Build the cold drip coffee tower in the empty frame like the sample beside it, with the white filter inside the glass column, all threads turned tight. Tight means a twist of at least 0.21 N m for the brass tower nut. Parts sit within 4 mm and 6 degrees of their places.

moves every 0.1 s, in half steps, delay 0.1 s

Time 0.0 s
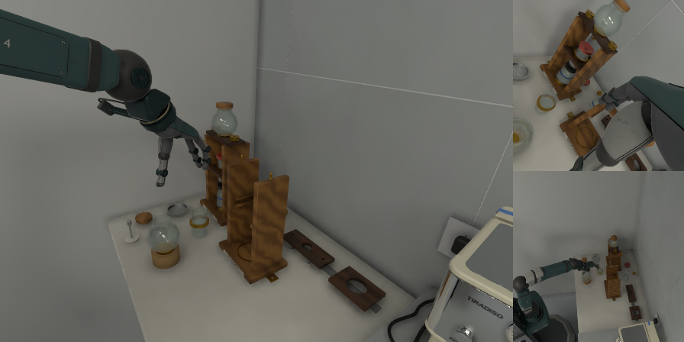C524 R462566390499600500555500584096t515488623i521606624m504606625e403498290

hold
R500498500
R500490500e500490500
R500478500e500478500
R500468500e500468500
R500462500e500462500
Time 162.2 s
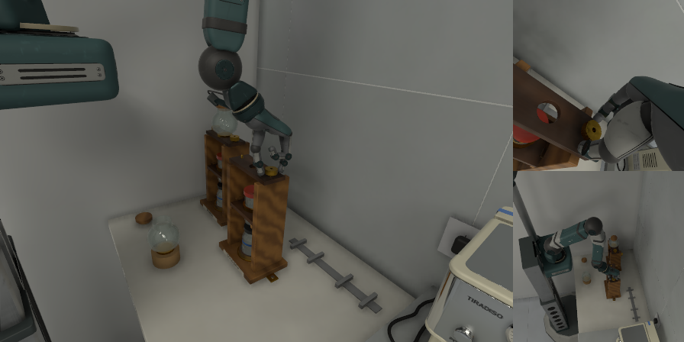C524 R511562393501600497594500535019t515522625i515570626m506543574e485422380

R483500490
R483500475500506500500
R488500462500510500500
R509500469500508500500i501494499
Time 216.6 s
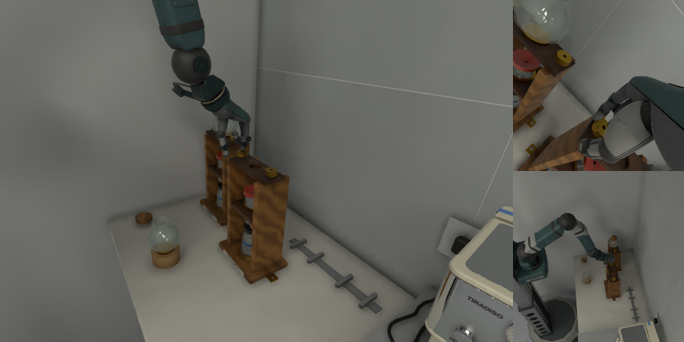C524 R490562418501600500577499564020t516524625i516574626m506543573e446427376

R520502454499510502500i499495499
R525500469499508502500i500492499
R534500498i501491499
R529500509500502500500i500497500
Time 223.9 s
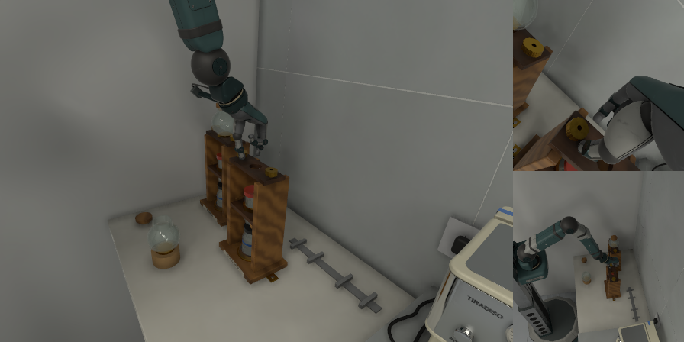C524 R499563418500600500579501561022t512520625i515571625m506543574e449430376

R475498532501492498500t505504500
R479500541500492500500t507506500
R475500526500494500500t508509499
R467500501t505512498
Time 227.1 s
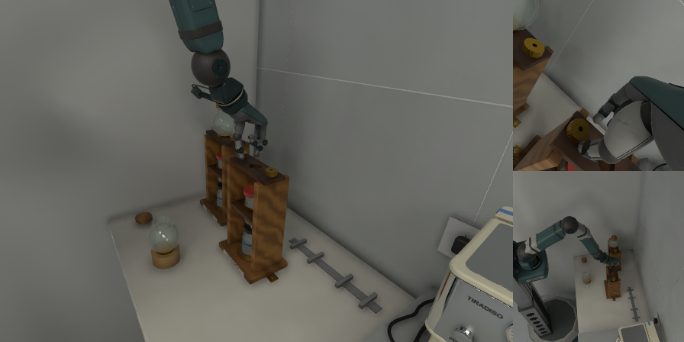C524 R499563418499600500580501560022t513520625i515570625m506543574e449430376

R475500532501492498500
R481500542500492500500t507505499
R477500527500494500500t508509499
R466498498t505512498
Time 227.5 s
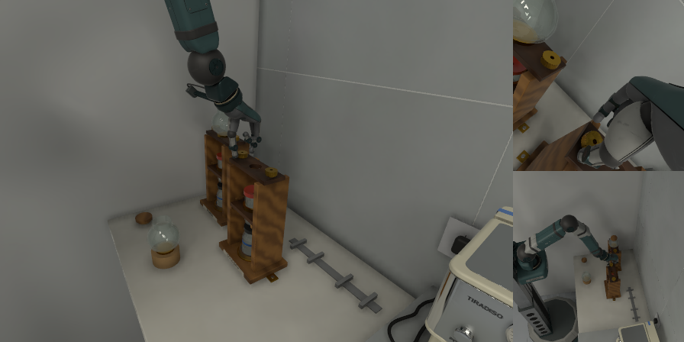C524 R494563424500600500576500565024t515518625i515570625m506543574e446430379

R463500470t501505499
R471498461501502498500t498500500
R499500469500506500500t498497501
R525500478500508500500
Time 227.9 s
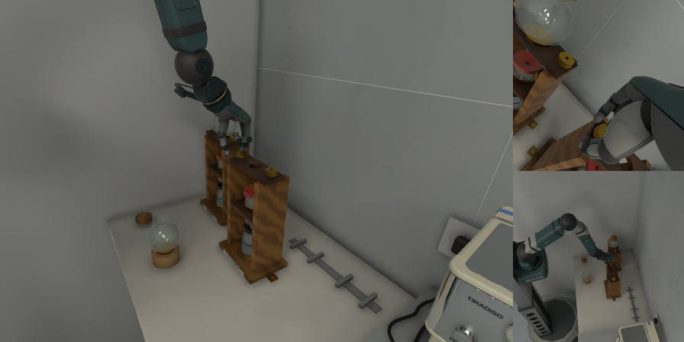C524 R488563419500600500576500565016t517526623i515570625m506543574e445428378

R530502467500510500500i499498500
R522502455500510500500i499496500
R526500470i499493499
R535498500499504502500i500492499
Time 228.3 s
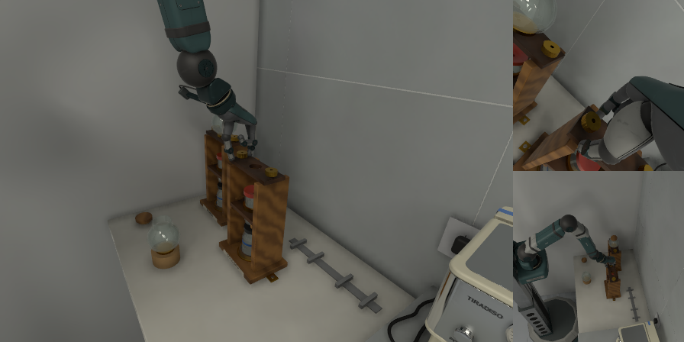C524 R493563413500600501580500560021t516523624i515573626m506543574e448428374

R538500528499500502500i500497500
R529502539500496500500i501500500
R501500531500494500500
R477498523501494498500i500501500
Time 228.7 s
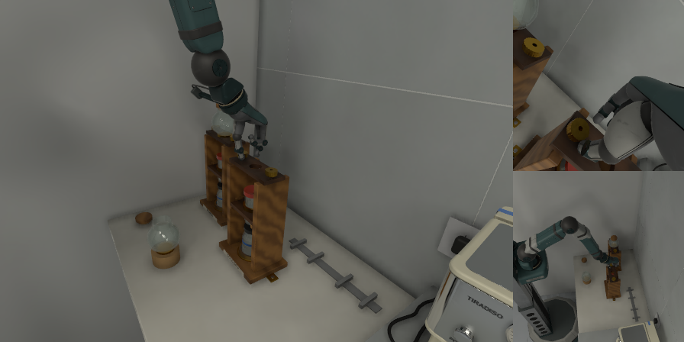C524 R499564418500600500579500561021t513520625i515569625m506543574e449430376

R473498532501492498500t504504500
R479500541500492500500t508505500
R483498519t509509499
R482500486t506512499
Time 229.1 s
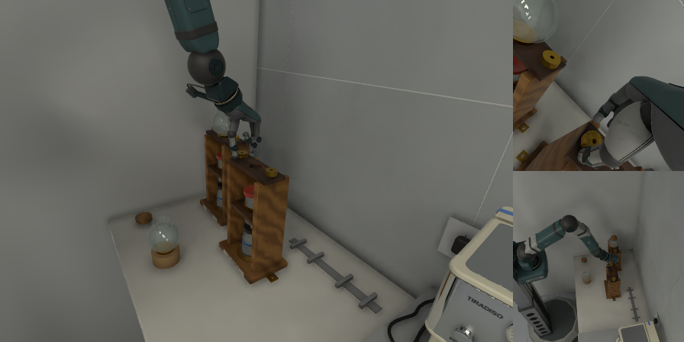C524 R494563423500600500576500565027t513515625i515570625m506543574e447430378

R490500467494492493500t502508499
R502500475488482488500t499500500
R505502489485474485500t497497500
R502502501485470485500
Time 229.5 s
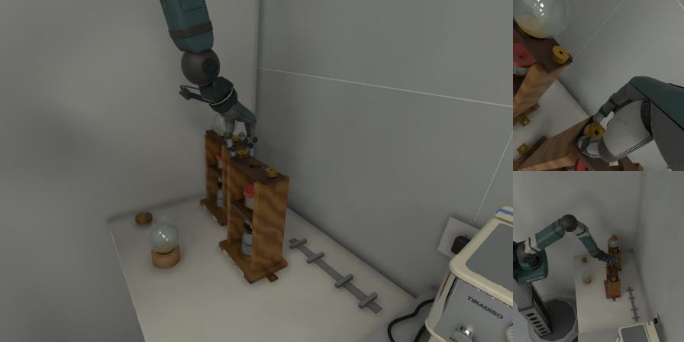C524 R493563419504600496572500569015t518527624i515570626m506543574e447429377

R497500501486470483500
R496500500486470483500
R494500499487470481500
R495502502487470479500
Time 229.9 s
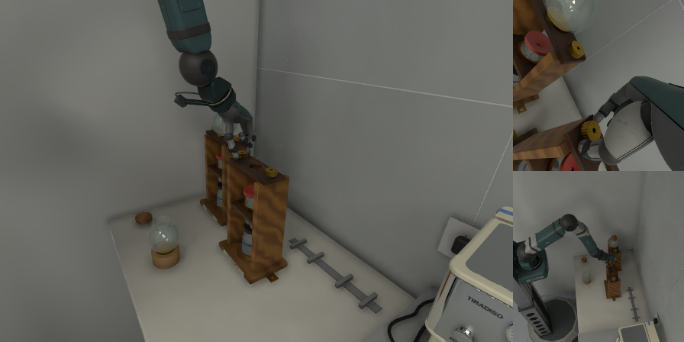C524 R493563419520597487553500585019t515523624i515570626m506543574e446429378

R495502502488470477500
R496502500490474478500
R496502498495484487500
R498500499498494495500
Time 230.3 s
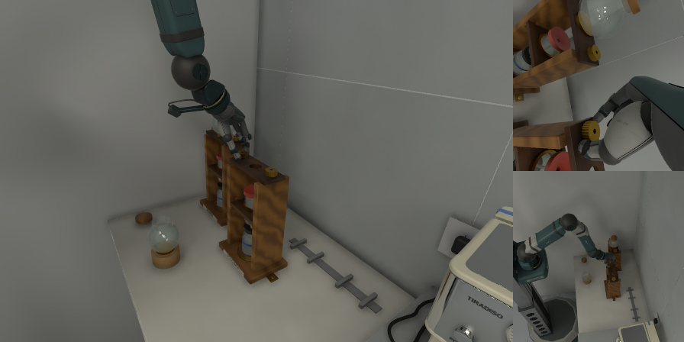C524 R493563419536592486537500593019t515523624i515570626m506543574e446430379

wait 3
R500500500
hold
R498500499
hold
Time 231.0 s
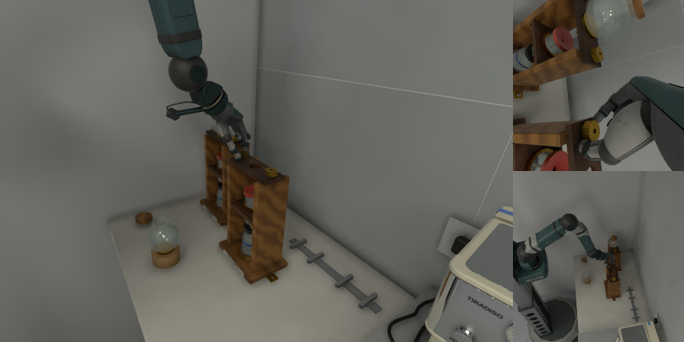C524 R493563419538591486534500594019t515523624i515570626m506543574e446430379

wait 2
Rt500504500i500495500
hold
Rt500504500i500494500
Rt500504500i500499499
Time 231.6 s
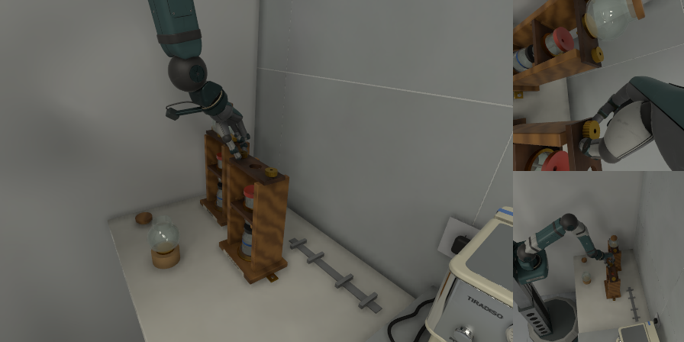C524 R493563419538591486534500594014t515526624i515567626m506543574e446430380

Rt500502500i501496499
Rt500508498i501490497m500500498
Rt501513497i502484496m500500497
Rt501514496i502483495m500500497
R501500498502506505500t501514496m500500497
R503500499507518514500t501515496m500500497
R504498500510526522500m500500497
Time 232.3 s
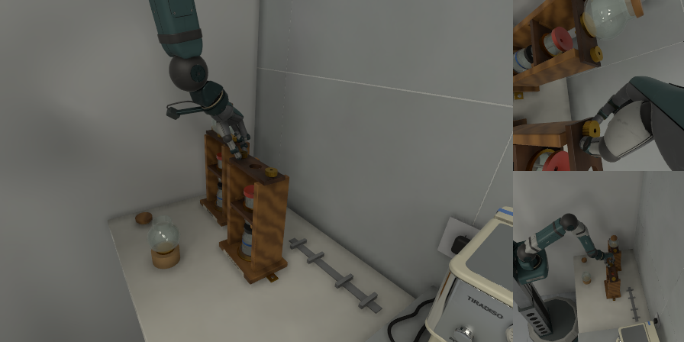C524 R493564419533593486540500592011t515528624i515565625m507544570e446430379

R505498498512530523500t501514496m500500497
R505498498510524517500
Rm500500497
hold
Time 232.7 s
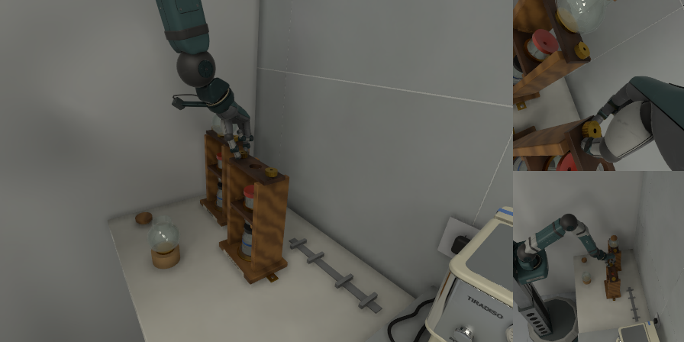C524 R493563419520597488554500584011t514528624i515564625m507544567e446429378

Rt504515496m500500497
hold
R501500498503508503500t505525491i504476491m500501499
R503500497508518512500t507537484i507465483
R504498495512528516500t507538483i507464482m500501499
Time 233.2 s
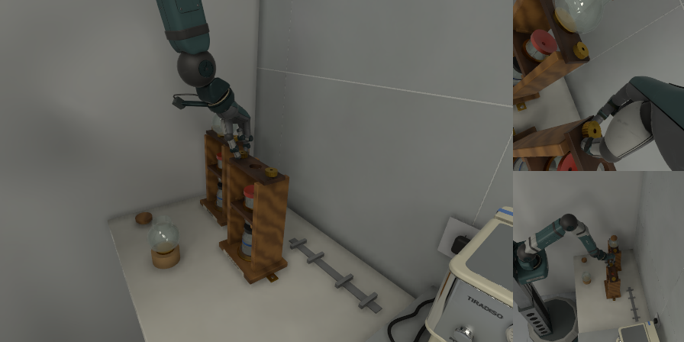C524 R493564419518598489556499583011t514528624i515564625m507544564e446429378

R504498495514532517500t507538482i507463481
R504498495514532517500i507463481
R504500495515532515500
R505500494516532514500
